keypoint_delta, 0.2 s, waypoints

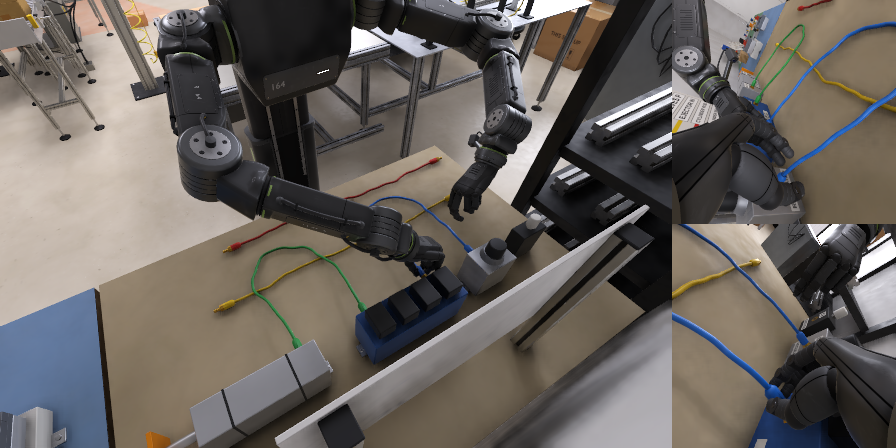R 159 607 378, 13 98 -17, 88 -3 48, 8, tips 13 27 104, 21 48 106, 5 47 104, -8 36 47, -18 35 43. L 274 575 508, 13 94 -30, 86 5 51, 26, tips 12 -20 104, 20 -58 105, 5 -58 105, -8 -34 55, -18 -33 50. Base. Camera 1505, -3 77 64, 100 4 0

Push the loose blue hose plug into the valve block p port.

R497502497515497494501497489t506542472i494476488m499479488r499500499l500500500 L500500500497500498505500503t501500500i500499500m500500500l500500500 B500500500
